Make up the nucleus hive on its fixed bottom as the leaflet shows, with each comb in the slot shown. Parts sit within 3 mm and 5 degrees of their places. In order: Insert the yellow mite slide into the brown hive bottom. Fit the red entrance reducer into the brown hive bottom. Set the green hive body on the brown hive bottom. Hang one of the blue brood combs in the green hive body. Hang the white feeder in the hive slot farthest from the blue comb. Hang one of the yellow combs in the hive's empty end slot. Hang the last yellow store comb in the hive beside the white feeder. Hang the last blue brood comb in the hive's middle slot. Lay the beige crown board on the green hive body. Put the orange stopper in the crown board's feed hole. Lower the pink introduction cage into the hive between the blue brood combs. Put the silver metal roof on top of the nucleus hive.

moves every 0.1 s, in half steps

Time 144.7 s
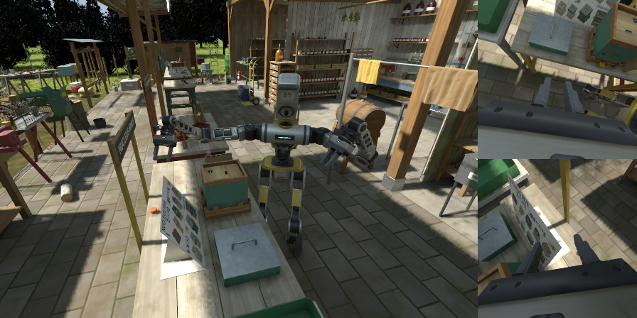C527 R395637515484574435402498521063e443635597 L594627480442580484474500597026e664635519

R413562514497524502500
R417570513498526501500
R424578512498526501500
R435584512496526500500
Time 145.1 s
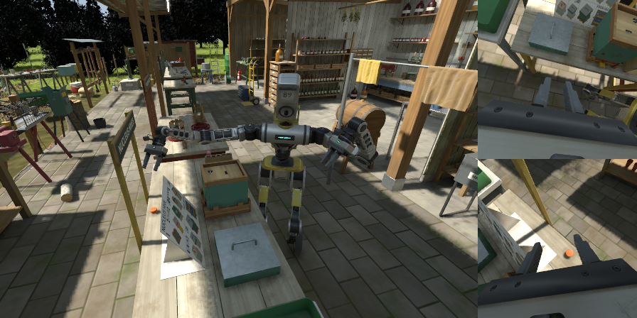C527 R377652518472573437408498539063e443638597 L594627480442580484474500597026e664635519

R445590513496528500500
R456596516497528502500
R470600513498526501500
R486602513498524501500
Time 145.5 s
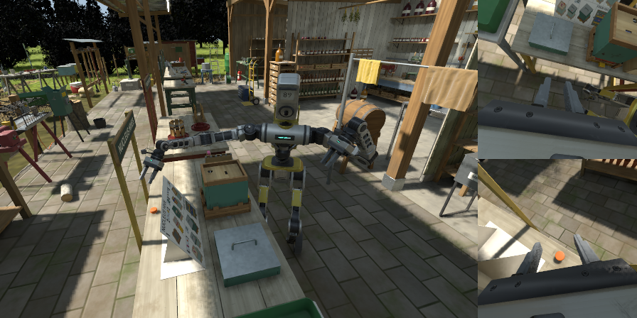C527 R367673521459571443418499557063e444643600 L594627480442580485474500597026e664635519

R499604514497522499500e504532528
R512604516497522499500e504526530
R522600510498520501500
R524590498498514501500
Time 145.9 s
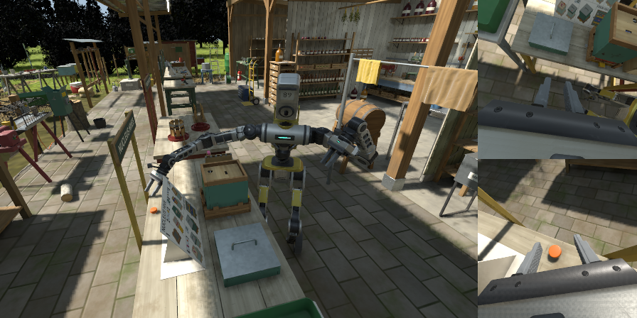C527 R369695524450570449428500570063e444649606 L594627480442580485474500597026e664635519

R522580482498508501500
R515562475500504500500
R509542476
R504518486
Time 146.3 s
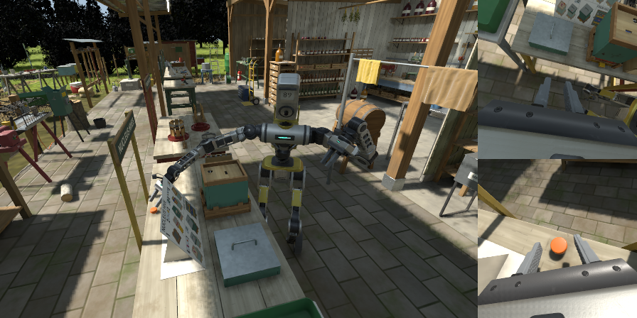C527 R373709520448569450431500572063e446656601 L594627480442580485474500597026e664635519

hold
R500500500
hold
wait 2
R496516498
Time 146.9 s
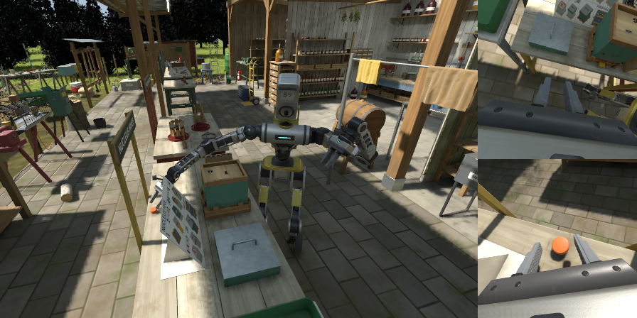C527 R373710519448569450431500572063e447656600 L594627480442580485474500597026e664635519

R492532493
R491538492
R492530493
R495516496
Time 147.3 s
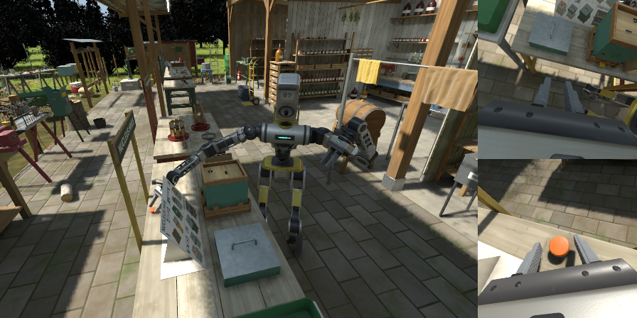C527 R371717518448569450431500572063e449661594 L594627480442580485474500597026e664635519

hold
hold
R500500500500500500460
R500502500500500500460
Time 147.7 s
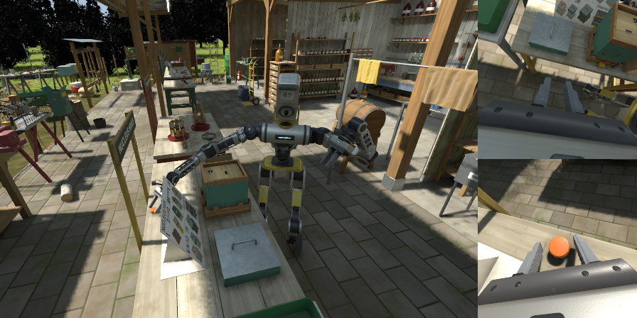C527 R371718517448569450431500572045e449661594 L594627480442580484474500597026e664635519

R500500500499500498460
R500500500499500498490
R501498502500500500490
R500484504500500500490
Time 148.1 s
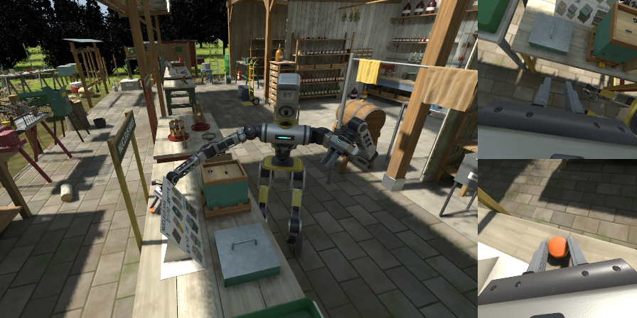C527 R371718517448569450431501572037e449661594 L594627480442580485474500597026e664635519

R498466508
R498448520
R502442531
R502446531
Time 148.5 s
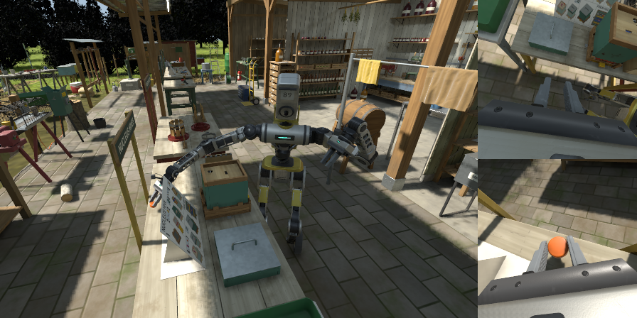C527 R371708522448569450431500572037e446655602 L594627480442580485474500597026e664635519

R501460522
R502480511
hold
hold
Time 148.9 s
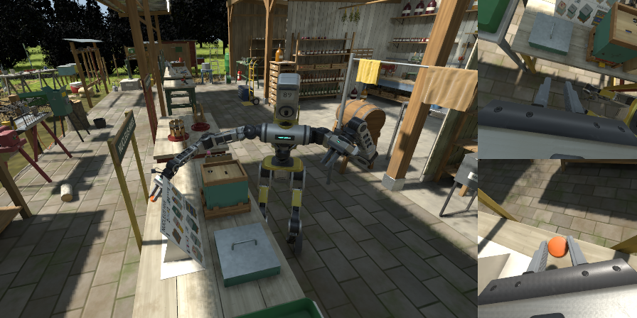C527 R371702525448570450431501572037e445650607 L594627480442580485474500597026e664635519

hold
hold
R487474498
R476448495
R470422492500498500500
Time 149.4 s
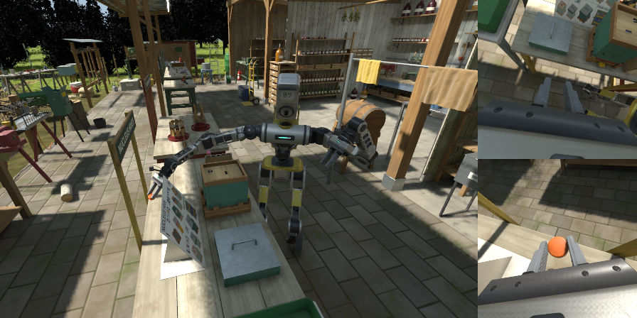C527 R369697524448570450431501572037e444649605 L594627480442580485474500597026e664635519

R471408487
R484398484500496500500
R500396479500496500500
R515396478500494500500
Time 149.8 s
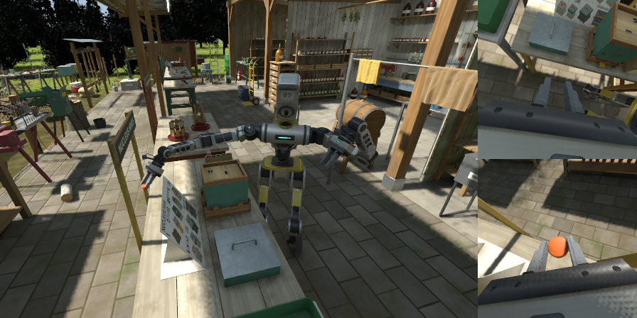C527 R365675521450570449429501570037e444645599 L594627480442580484474500596026e664635519

R532402475500492500500
R547408473500492500500
R557414471498492501500
R566420471498490501500
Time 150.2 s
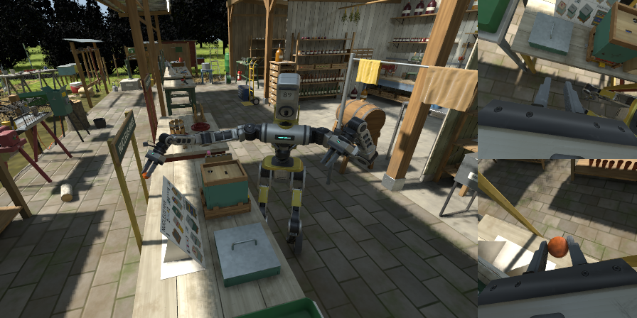C527 R375655515453569445425501566037e443641598 L594627480442580485474500597026e664635519

R573426471500488500500
R578432471500488500500
R583438468500490500500
R588444468500490500500
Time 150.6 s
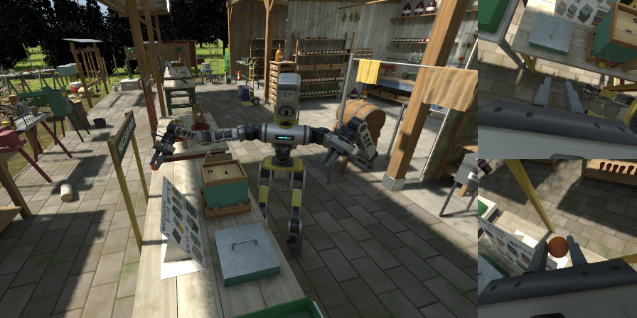C527 R392639508457569442420500559037e443638596 L594627480442580485474500597026e664635519

R590448468500488500500
R593452469500488500500
R595456468502488499500
R596460470502488499500
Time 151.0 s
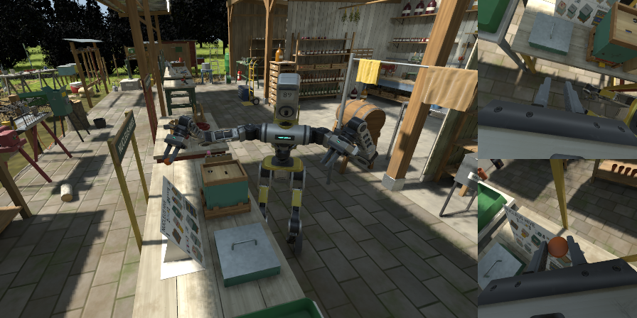C527 R412628502462569439415500552037e445637589 L594627480442580485474500597026e664635519

R598462469500488500500
R599466468499488498500
R599470468499488498500
R600472469500488500500
